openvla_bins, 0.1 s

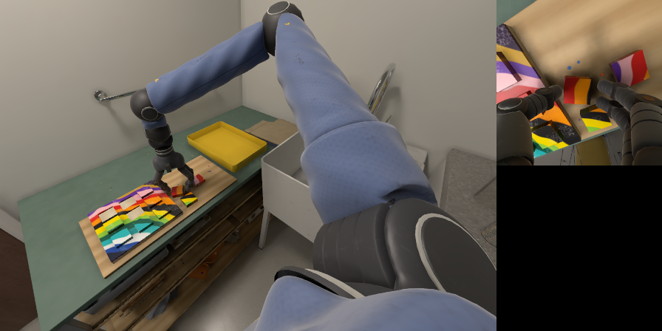R -298 88 775, 0 76 64, 95 -19 23, 57, tips 0 -40 177, 15 39 178, -15 39 178. Head -42 40. Camera 617, 0 -76 -65

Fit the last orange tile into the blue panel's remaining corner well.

128 130 130 129 128 128 82 128 130 128 128 126 128 128 126 128 128 128
